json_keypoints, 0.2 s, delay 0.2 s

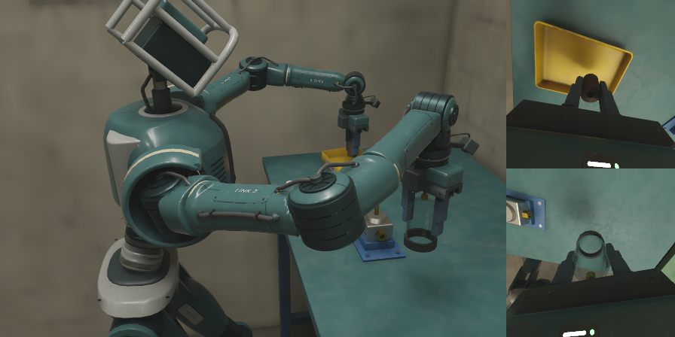R 491 -248 200, 1 -1 -100, 46 -89 1, 55. L 555 389 78, 1 -1 -100, 18 -98 1, 29. Base. Camera 127 -976 670, 8 91 -42, 99 -10 -5
{"right": {"points": [490.3, -247.3, 319.6, 474.1, -214.8, 199.3, 508.6, -281.1, 199.9]}, "left": {"points": [554.0, 389.8, 198.1, 559.2, 364.9, 78.3, 550.4, 413.2, 78.0]}, "base": [0.0, 0.0, 0.000]}

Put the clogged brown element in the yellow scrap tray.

{"right": {"points": [490.3, -247.2, 319.9, 476.3, -218.9, 199.7, 506.4, -276.8, 200.2]}, "left": {"points": [553.9, 389.7, 160.5, 556.6, 378.9, 40.5, 552.9, 399.1, 40.4]}, "base": [-0.1, 0.0, 0.000]}
